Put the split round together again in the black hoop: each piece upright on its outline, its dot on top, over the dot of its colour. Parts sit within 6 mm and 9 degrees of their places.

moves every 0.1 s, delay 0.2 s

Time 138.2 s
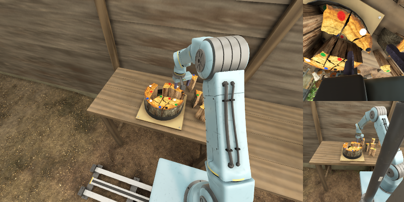C552 R548643389500600500592500539072e548548321

R558500512500478500500e533509507
R558501512500478500500
R558501513500479500500
R558501513500479500500
R558501512501481500500
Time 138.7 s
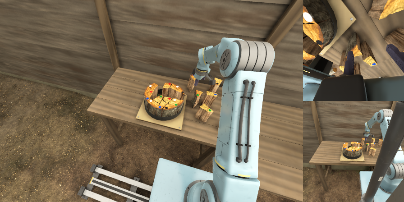C552 R577643395500600500572500570072e564552324

R557502511501485500500
R554503511500488500500
R546503510500492500500
R536503508
R523504505
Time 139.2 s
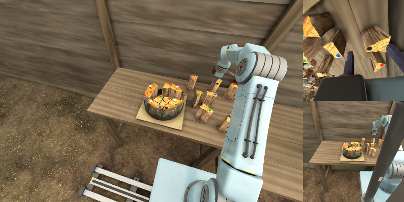C552 R608644401500600500548500588072e583564327

R514505503500499500500
R506502502
hold
hold
hold
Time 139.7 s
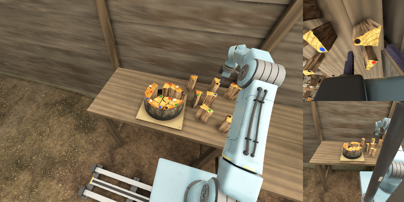C552 R617646403500600500546500589072e590571330

hold
R500506500
R500513500
R500517500
R500517500
R500513500
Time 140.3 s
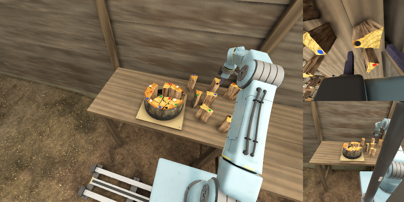C552 R617651403500600500546500589072e590573330

R500508501
R501503502501500499500
R501502502
R500501501500500500500
hold
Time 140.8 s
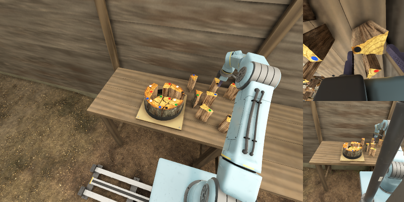C552 R617655403501600501546499589072e591575331

R500500500
R500500500500500500460
R500500500500500500460
R500500500500500500460
R500500500500500500490
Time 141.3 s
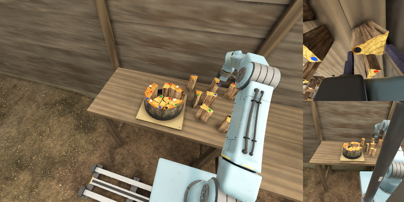C552 R617655404501600501546499589066e591576331

R500500500500500500490
R500500500500500500490
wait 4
R500492500
R499481500
R496464499
R491452498
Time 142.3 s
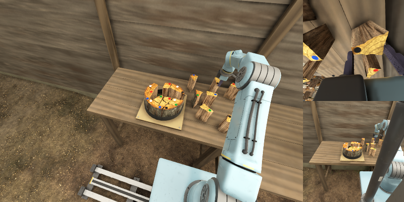C552 R617653403501600500546499589065e591575331

R479450494
R466453491500501500500
R455462487500502500500
R449472485500502500500
R444480484500503500500
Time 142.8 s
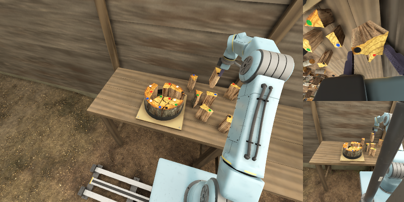C552 R603627400501600501547499588065e581556323

R442485484500504500500
R443489484500503500500
R442492484500503500500
R440495483500504500500
R441497483500504500500
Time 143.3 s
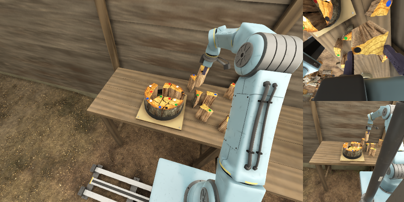C552 R574620392501600501552499586065e568544315

R441498483500503500500
R440500483500503500500
R441501484500504500500
R441500483500504500500
R442500483501503500500
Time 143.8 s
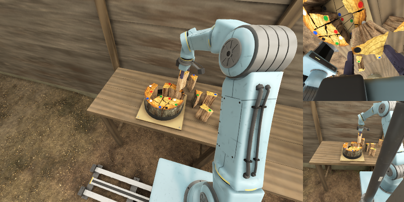C552 R538619382501600501558499581065e550537308

R445501484
R454501487500501500500
R462500489
R474500493
R485500496
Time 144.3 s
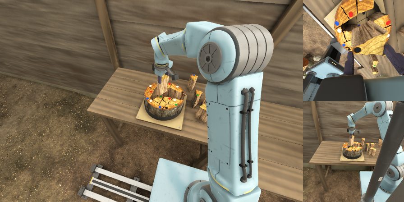C552 R511620375501600501561498579065e538536305

R493500498
hold
hold
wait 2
R500501500
R500505500
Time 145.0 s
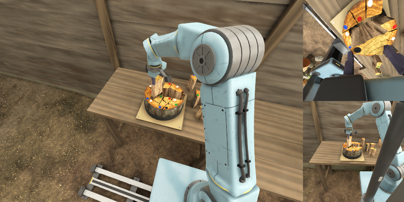C552 R506620373501600501561499579065e536536305

R500512500
R500518500
R500522500
R500525500e494507508
R500529500e493509510
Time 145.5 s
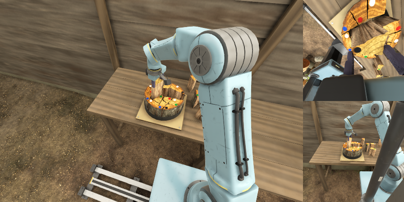C552 R506626373501600501561499579065e535538306

R500531500e495511511
R501529500e496511511
R500527499e496510510
R498522496e495507507
R496516493e495504503
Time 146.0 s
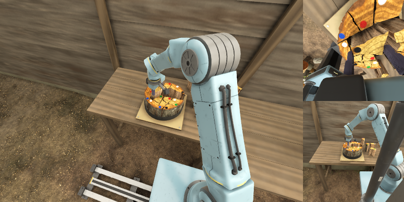C552 R506644373501600501561499579065e532544313

R495510493e496502501
R496508495e496502501
R498506497e497502501
R500503499e499501501
hold
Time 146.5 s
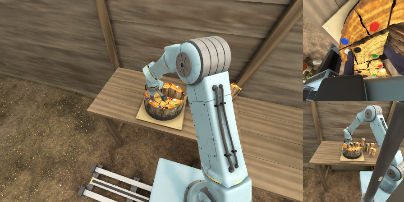C552 R504650371501600501561499579065e530546315

hold
R500500500
hold
R500501500500500500510
R500501500500500500506
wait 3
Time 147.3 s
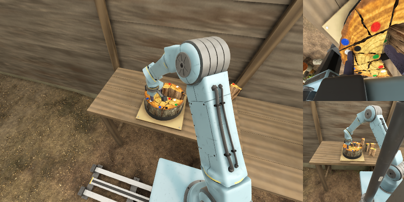C552 R504651371501600501561499579071e530546315

hold
R500499500
R501496500500500500494
R507490501
R516484503500501500483
R534486507
R549491510500501500479
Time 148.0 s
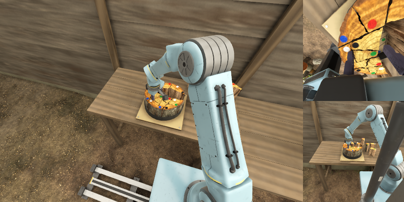C552 R508647371501600501562499579059e533544313

R557495511500502500500
R556497511500503500500
R557498512500504500500
R558499512500505500500
R557499512500505500500
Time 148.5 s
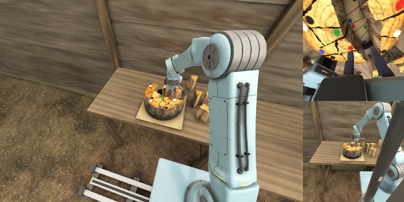C552 R537644377501600501565499576038e549542314

R557500512500505500500
R557500511500505500500
R556500511500505500500
R556500512500505500500
R556501512500504500500
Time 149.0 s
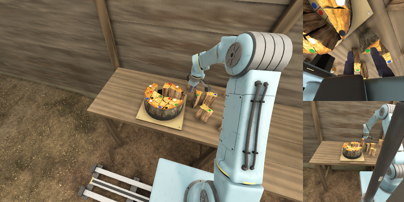C552 R566643382501600501571499570038e561544316

R557501512500505500500
R558500511500505500500
R558500511500505500500
R557501512500505500500
R556502512500505500500
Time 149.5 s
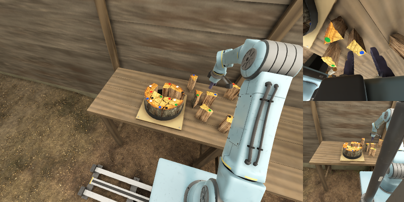C552 R597643388500600500578499563038e577551319

R557502512500504500500
R554502511500503500500
R552503510501502499500
R543503509
R534503507500501500500
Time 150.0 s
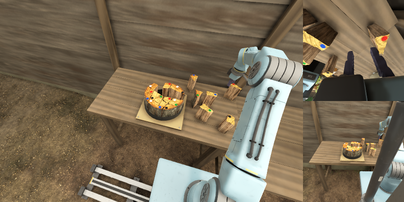C552 R631644394501600500582499557038e596568325

R522504505
R513504502
R506502501
hold
hold
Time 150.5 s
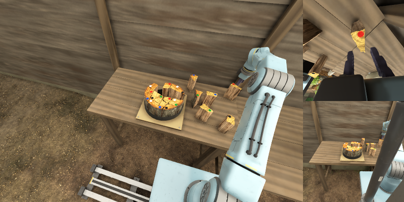C552 R643646396501600500583499556038e602578327

R499500500
hold
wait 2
R500506500500499500500
R501514500500497500500
R501520500
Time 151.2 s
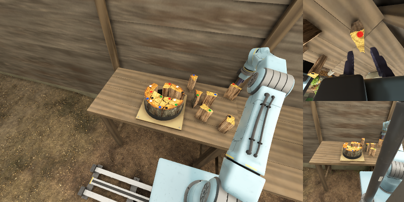C552 R643646396501600500583499556038e602579327

R500521500
R500516501
R501512501
R502506501
R502502501
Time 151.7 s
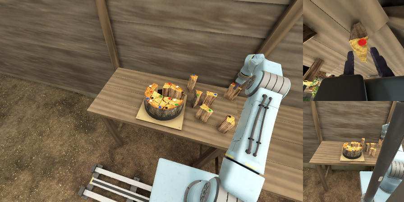C552 R643656397501600500581499558038e603584329

R502500501
hold
hold
R500500500500500500462
hold
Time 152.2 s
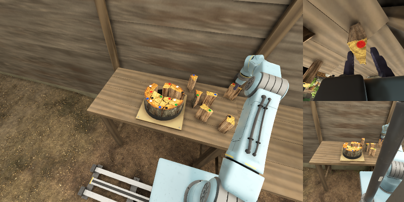C552 R644657397501600500581499558038e603585329

hold
hold
hold
hold
R500493500
R499483500
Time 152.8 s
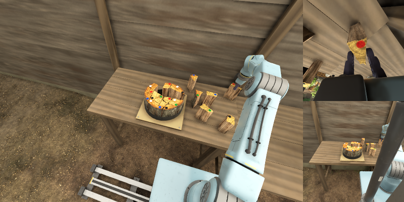C552 R644657397501600500581499558029e603585329

R497466500
R492453499
R481451497500496500500
R468454496500490500500
R457461495500482500500
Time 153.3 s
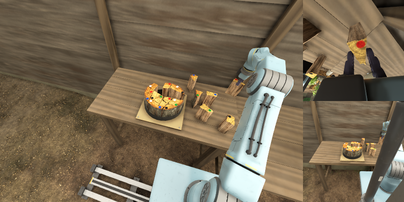C552 R641641397501600500581499559029e600574326

R451470494500474500500
R446478493500466500500
R444484493500462500500
R441488493500459500500
R443492492500459500500
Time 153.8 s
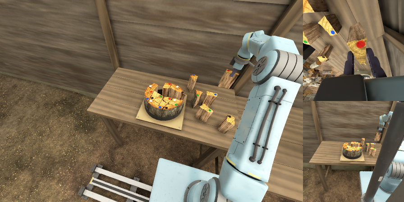C552 R618625394501600501552499586029e589557320

R441495492500458500500
R442497492500459500500
R440499493500458501500e480489494
R440499493500459501500e481491496
R441500492500460500500
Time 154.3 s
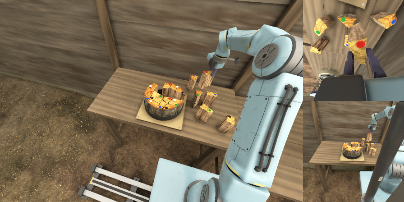C552 R586621390501600501475499597029e578545313

R443501492500462500500
R443501493500468500500
R445501493500476500500
R454500494500485500500
R464500495500492501500
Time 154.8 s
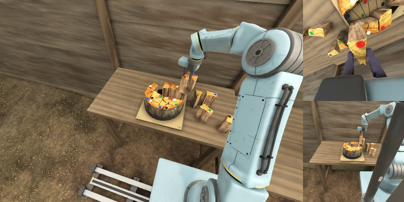C552 R553621387501600501417500555029e568541312

R476500497500497501500
R486500498500499500500
R494500500
R497499500
R499499500
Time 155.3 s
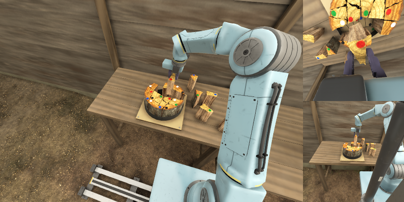C552 R536622385500600501409500541029e562541313

hold
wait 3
R500502500
R500506500499500501500
R500510500
R500512500500500500500
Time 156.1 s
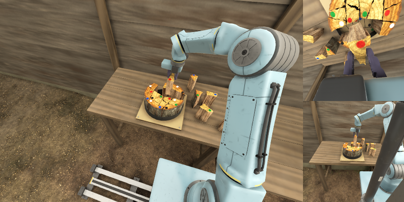C552 R535622385501600501409500541029e561541313

R499509499
hold
hold
hold
R500508500
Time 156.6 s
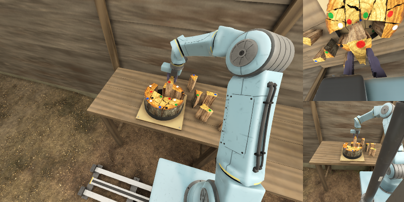C552 R535626385500600501409500541029e562543315

R500516500
R500517500
R500515500
R500520500
R500528500
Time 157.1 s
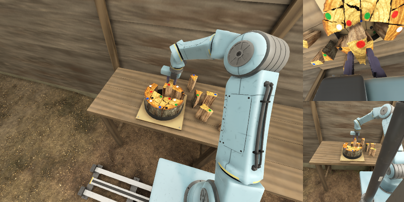C552 R535633385500600501409500541029e562545317

R500530500
R501528500
R501524498
R500520498
R499515498
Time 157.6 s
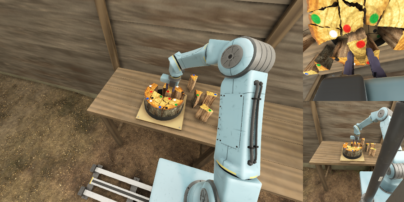C552 R535647385500600501409500541029e562550322

R499510498
R499505499
R500503500
hold
hold
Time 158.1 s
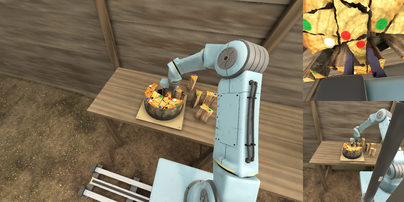C552 R535654384500600501409500541029e562554325

hold
R500500500500500500510
R500500500500500500506
hold
hold
hold
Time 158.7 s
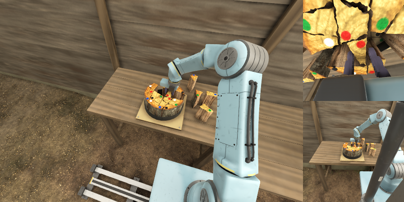C552 R535654384500600501409500541036e562554325

hold
R501499499
R501495499
R502484500
R505474504500501500512
R521476516501503500500
R537485530502505499519
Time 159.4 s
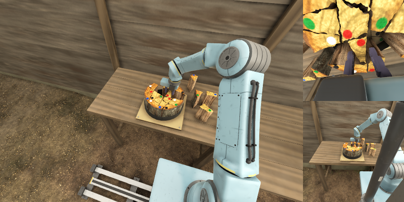C552 R536649384500600501409500541035e563551322

R546494537502509498500
R547498537503513498500
R549500538504514497500
R548501537504513497500
R546501537504513497500
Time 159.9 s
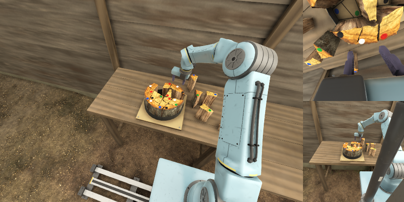C552 R557643401503600505417500556057e571558327

R545502535504512497500
R537504529503508498500
R530504523501505498500
R520505515
R510505509
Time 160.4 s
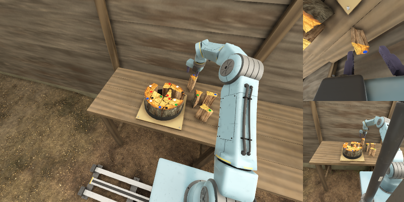C552 R581644418509599509430500572057e575574336

R504503504501500500500
hold
hold
hold
hold
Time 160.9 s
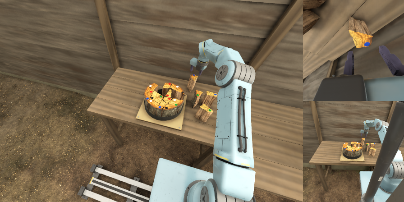C552 R586646422510599510431500572057e576578338

R500506500
R500513500
R500520500
R500523500
R500519501
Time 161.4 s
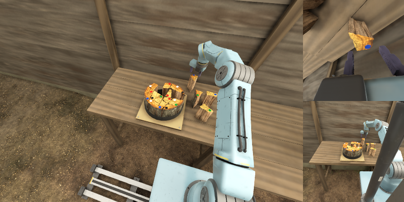C552 R586651422510599510431500572057e576580338

R499511501
R498506501
R498502502
hold
hold
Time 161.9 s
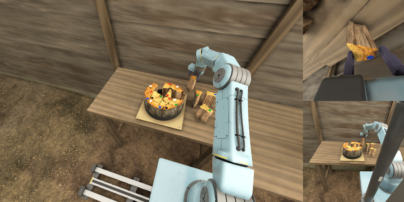C552 R585657423510599510431500572057e576583340

R500500500500500500460
R500500500500500500460
R500500500500500500460
R500500500500500500490
R500500500500500500490
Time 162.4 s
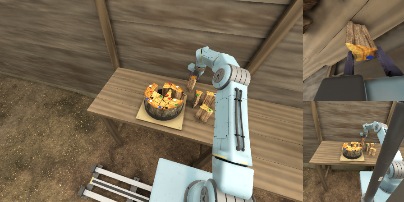C552 R585657423510599510431500572048e576583340

R500500500500500500490
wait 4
R500493500
R499483499
R497467497500502500500
R493455493500506500500
R488453487500518500500
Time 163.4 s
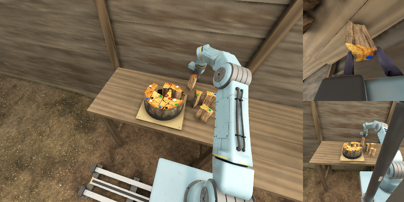C552 R584650422510599509432500573047e575579338

R483460481500531500500
R481469479500540500500
R480477478500543500500
R480483478499544500500
R480485478499544500500
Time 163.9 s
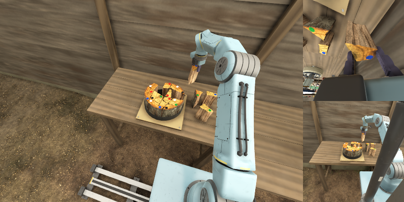C552 R575630412513599503484499599047e566563331

R479488477500544500500
R478490476500543500500
R477491476500544500500
R476493476500544500500
R476495476500543500500
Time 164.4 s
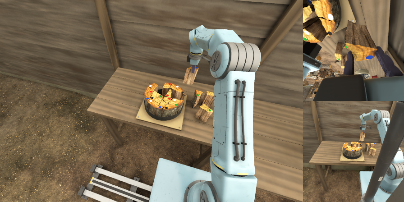C552 R565624401511599493556500583047e559555326

R476495476500543499500
R475496474500543499500
R472497472500542500500
R473498473500532500500
R476499476500520500500
